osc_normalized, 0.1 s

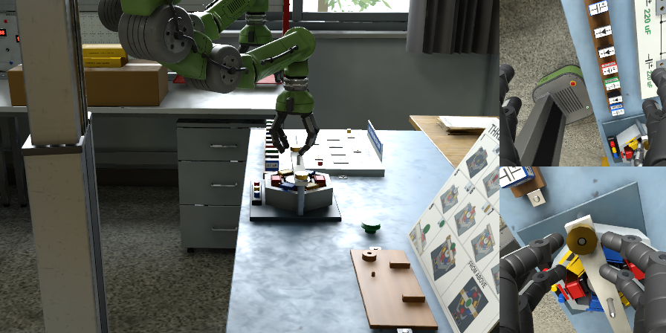R 430 120 118, 0 0 -100, 86 -51 0, 35, tips 19 -25 147, 18 26 147, -18 25 147, -18 -25 147. L 390 443 241, 0 0 -100, 88 -48 0, 126, tips 18 74 147, 18 -74 147, -18 -74 147, -18 74 147. Base. Camera 66 -1301 574, 16 93 -33, 98 -17 0

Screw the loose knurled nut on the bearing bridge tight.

[0.000, 0.000, 0.000, 0.000, 0.000, 0.000, 0.59, 0.000, 0.019, 0.000, 0.000, -0.013, 0.000, 0.000, -0.013, 0.000, 0.000, 0.013, 0.000, 0.000, 0.000, 0.000, 0.000, 0.000, 0.000, -1.00, 0.000, 0.000, 0.000, 0.000, 0.000, 0.000, 0.000, 0.000, 0.000, 0.000, 0.000, 0.000, 0.000, 0.000, 0.000]
